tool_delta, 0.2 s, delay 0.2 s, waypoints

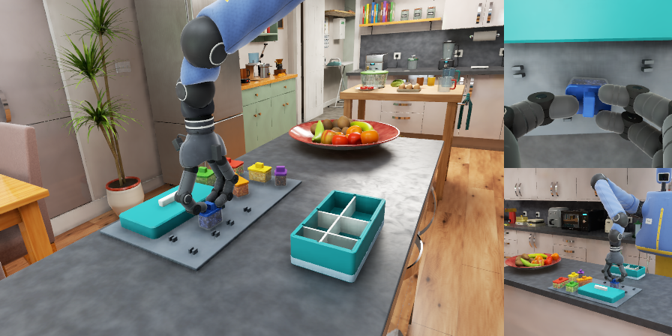R -117 335 675, 0 100 0, 63 0 78, 18, tips 0 -21 158, 15 20 160, -15 19 160. Base. Camera 387, -2 34 94, 100 6 0

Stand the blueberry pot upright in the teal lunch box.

R500500500500500500490t500505500i500495499m500495500 B500501500
